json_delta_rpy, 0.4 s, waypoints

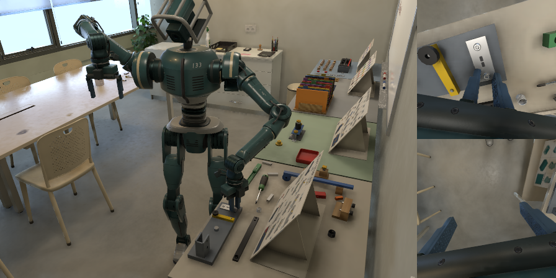R 389 -253 485, 0 0 -100, 0 100 0, 110. L 466 269 38, 1 0 -100, -73 68 0, 21. Base. Camera 1547 382 925, -87 -17 -46, -18 98 -3

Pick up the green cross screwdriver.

{"left": {"position": {"x": -4.2, "y": 0.5, "z": 12.6}, "rotation": {"roll": -0.3, "pitch": -0.5, "yaw": 3.2}, "grip": 0.47}, "base": {"forward": 0.0, "left": -0.1, "turn_left": 0.0}}
